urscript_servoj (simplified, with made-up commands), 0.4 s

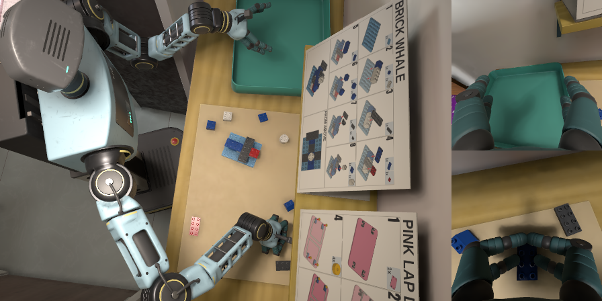R joints 80 82 -114 105 -141 48 -5, 468 -485 42, 44 -30 -85, -56 -83 0, 0, tips 19 -6 108, 19 7 109, -19 18 109, -19 -18 110. L joints 17 3 -14 125 -4 -80 82, 577 154 277, 88 -7 -47, -22 -93 -28, 112, tips 19 66 131, 19 -66 131, -19 -66 131, -19 66 131. Torso joints 730. Base. Camera 308 -390 1147, 5 22 -97, 96 -27 -1
right: servoj([1.3933, 1.4396, -1.9883, 1.8356, -2.4550, 0.8341, -0.0928])
right: rq_move(255)
right: set_thumb([0.019, -0.006, 0.108])
right: set_index([0.019, 0.007, 0.109])
right: set_middle([-0.019, 0.018, 0.109])
right: set_ring([-0.019, -0.018, 0.110])
left: servoj([0.2990, 0.0471, -0.2479, 2.1766, -0.0781, -1.3887, 1.4339])
left: rq_move(0)
left: set_thumb([0.019, 0.066, 0.131])
left: set_index([0.019, -0.066, 0.131])
left: set_middle([-0.019, -0.066, 0.131])
left: set_ring([-0.019, 0.066, 0.131])
set_torso([0.730])
set_base([0.000, 0.000, 0.0000])

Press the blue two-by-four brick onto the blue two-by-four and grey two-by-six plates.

right: servoj([1.4029, 1.4119, -1.9504, 1.9807, -2.4832, 0.9966, 0.0069])
right: set_thumb([0.019, -0.004, 0.107])
right: set_index([0.019, 0.005, 0.108])
right: set_middle([-0.019, 0.014, 0.108])
right: set_ring([-0.019, -0.014, 0.108])
set_base([0.000, 0.000, -0.0002])
